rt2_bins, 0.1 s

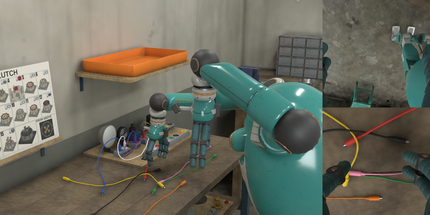R 500 -156 80, 6 -4 -100, -27 -96 2, 72, tips 0 -45 146, 12 44 146, -12 45 146. L 233 371 325, 0 0 -100, 0 -100 0, 126, tips 0 75 145, 12 -74 147, -12 -74 147. Base. Camera 58 1482 752, 24 -93 -26, -97 -25 0

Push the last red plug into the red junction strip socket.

0 129 142 124 132 140 122 109 128 128 128 128 128 128 128 128 128 128 128 128 128 128 128 0 128 128 128 128 128 128 128 128 128 128 128 128
